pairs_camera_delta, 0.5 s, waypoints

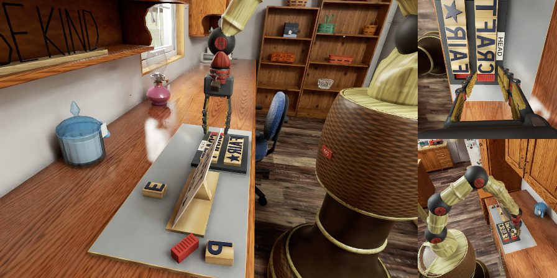R 26 -41 810, -4 89 46, -99 -10 10, 56. Camera 396, 4 -89 -45

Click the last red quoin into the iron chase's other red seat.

position x=-52 y=+23 z=-107 rotation rx=+1.2 ry=-25.2 rz=-13.2 grip=-27
